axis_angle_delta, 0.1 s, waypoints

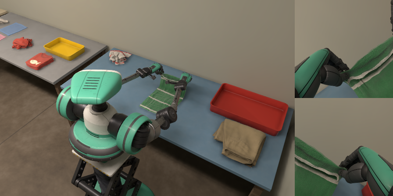R 816 -93 157, 58 15 -80, 79 11 60, 0, tips 16 40 124, 22 55 127, 3 51 128, -13 47 122, -28 49 109. L 814 105 157, 58 -18 -80, -78 15 -60, 0, tips 14 -37 125, 22 -53 126, 3 -51 127, -13 -47 121, -28 -48 109. Base. Camera -497 -650 1296, 60 41 -68, 55 -84 -3

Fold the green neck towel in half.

right position: -3.8 0.2 0.0; rotation: -0.14 0.99 0.00 6.7; thumb: 0.6 4.4 -2.7; index: -0.3 -2.7 -1.4; middle: 0.2 -1.6 -1.0; ring: 0.0 0.0 0.0; little: 0.0 0.0 0.0
left position: -3.5 0.2 -0.1; rotation: 0.23 0.97 0.05 7.0; gripper: 0.1; thumb: 0.7 -4.5 -2.7; index: -0.4 2.9 -1.4; middle: 0.2 1.6 -1.0; ring: 0.0 0.0 0.0
base: 0.0 0.0 0.0
